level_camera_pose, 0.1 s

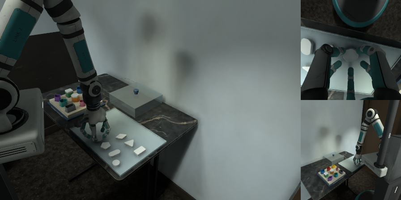R -227 656 763, 0 100 0, -9 0 100, 55, tips 0 -35 147, 34 -11 147, 21 29 146, -21 29 146, -34 -11 147. Base. Camera 1455, 2 51 86, 100 -4 0
R443664441500600500491500600055t500500500i500500500m500500500r500500500l500500500 B500500500

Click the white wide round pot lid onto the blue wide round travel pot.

R443667441500600500491500600055
